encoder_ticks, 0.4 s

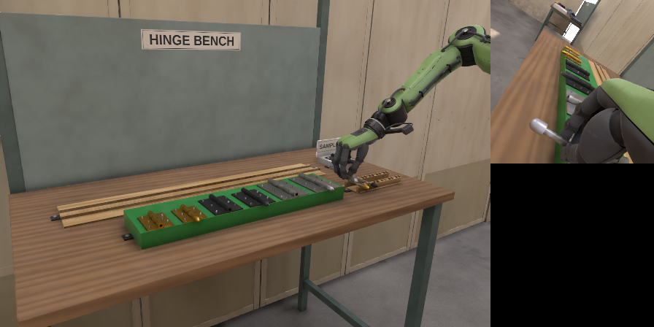R joints -34 115 111 -3 104, 514 -341 88, 20 10 -98, 92 33 22, 3, tips 15 38 125, 24 56 125, 6 56 125, -10 43 56. Torso joints 651. Base. Camera 751 703 431, 4 -96 -29, -100 -5 2
1656,3361,3313,2012,3236,3,15,38,125,24,56,125,6,56,125,-10,43,56,651,0,0,2048

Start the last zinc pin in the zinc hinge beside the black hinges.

1655,3362,3314,2010,3237,0,16,50,121,23,51,124,5,50,122,-10,42,56,651,13,1,2174
